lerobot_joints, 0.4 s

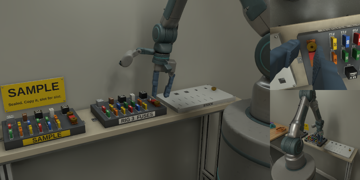R joints 1 36 116 14 25 22, 531 15 71, 7 10 -99, 58 81 12, 31. Torso joints 265. Base. Camera -322 745 489, 76 -56 -34, -59 -80 -2
{"j1.pos": 1.2, "j2.pos": 35.6, "j3.pos": 116.1, "j4.pos": 13.8, "j5.pos": 24.6, "j6.pos": 21.9, "grip.pos": 34, "t1.pos": 264.5, "forward.pos": 0.0, "left.pos": 0.0, "turn_left.pos": 0.0}

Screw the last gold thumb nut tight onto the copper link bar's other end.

{"j1.pos": 10.8, "j2.pos": 37.0, "j3.pos": 113.0, "j4.pos": 12.1, "j5.pos": 28.5, "j6.pos": 8.3, "grip.pos": 34, "t1.pos": 264.4, "forward.pos": 0.0, "left.pos": 0.0, "turn_left.pos": 0.0}
